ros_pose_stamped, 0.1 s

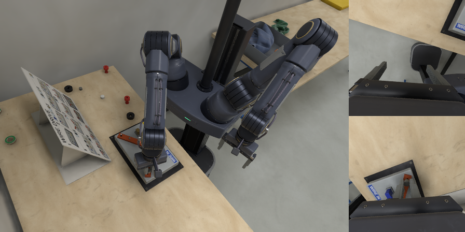R 498 115 930, 0 0 -100, 89 -45 1, 15. L 241 331 994, 0 0 -100, 0 -100 0, 110. Base. Camera 834 376 1791, -55 -33 -77, -65 75 15
right_pose: {position: {x: 0.4980, y: 0.1155, z: 0.9296}, orientation: {x: 0.852, y: 0.523, z: 0.001, w: 0.003}}
right_gripper: {position: 0.0149}
left_pose: {position: {x: 0.2406, y: 0.3306, z: 0.9942}, orientation: {x: 1.000, y: 0.000, z: -0.001, w: 0.000}}
left_gripper: {position: 0.1100}
base: {forward: 0.0000, left: 0.0000, turn_left: 0.000}

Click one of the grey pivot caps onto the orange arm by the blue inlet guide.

right_pose: {position: {x: 0.4970, y: 0.1153, z: 0.9268}, orientation: {x: 0.852, y: 0.523, z: 0.001, w: 0.003}}
right_gripper: {position: 0.0000}
left_pose: {position: {x: 0.2406, y: 0.3308, z: 0.9941}, orientation: {x: 1.000, y: 0.000, z: -0.001, w: 0.000}}
